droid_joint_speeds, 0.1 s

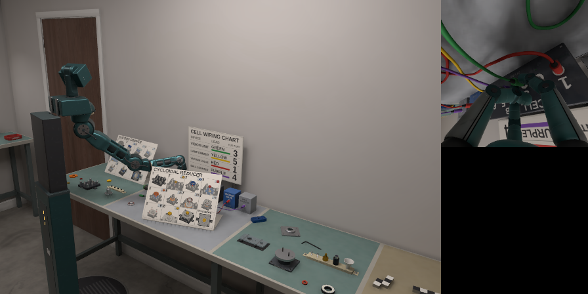R joints 26 44 52 -23 -84 -48, 644 -299 911, 61 -12 -78, 71 53 47, 16, tips 0 22 125, 14 8 156, -10 6 153. Torso joints 715. Base. Camera -640 -1905 1805, 65 71 -28, 74 -67 3

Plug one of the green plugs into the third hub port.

[-0.03, 0.09, -0.20, -0.01, 0.08, 0.07, 0.99, 0.000, 0.000, 0.000, 0.000, 0.000, 0.000, 0.000, 0.000, 0.000, 0.000, 0.000, 0.000, 0.00]
